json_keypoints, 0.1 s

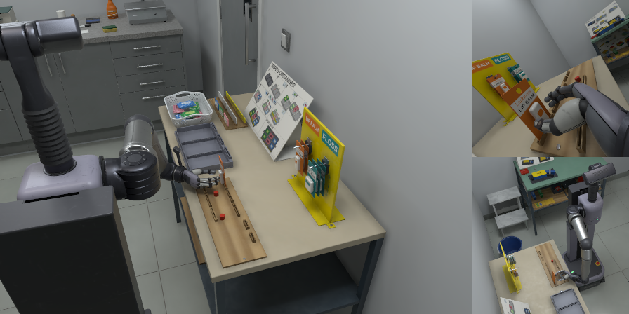R 390 -407 889, 5 -100 -9, -100 -5 0, 34, tips 13 16 105, 20 63 105, 5 63 105, -9 33 55. Base. Camera -706 -210 1744, 80 -20 -57, -26 -97 -1
{"arm": {"points": [384.9, -287.9, 899.6, 417.5, -406.1, 889.3, 363.4, -408.6, 889.4], "thumb": [12.7, 16.1, 104.6], "index": [19.9, 62.6, 105.4], "middle": [5.3, 63.1, 105.4], "ring": [-8.8, 33.4, 55.2]}, "base": [0.0, 0.0, 0.000]}

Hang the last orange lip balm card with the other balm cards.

{"arm": {"points": [385.5, -292.9, 899.7, 418.4, -411.0, 889.2, 364.1, -413.6, 889.4], "thumb": [12.7, 16.7, 104.6], "index": [19.2, 62.7, 105.4], "middle": [5.3, 63.4, 105.1], "ring": [-8.8, 33.4, 55.3]}, "base": [0.0, -0.1, 0.000]}
